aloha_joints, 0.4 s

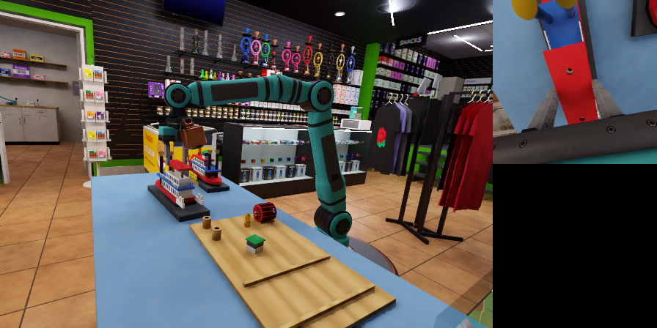R joints 16 14 86 0 80 -106, 768 -203 153, 0 0 -100, -100 0 0, 51. Camera 1092 627 344, -59 -78 -21, -80 59 7
[0.280, 0.239, 1.499, 0.001, 1.402, -1.847, 0.46]

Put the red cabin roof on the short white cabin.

[0.278, 0.237, 1.502, 0.001, 1.401, -1.845, 0.36]
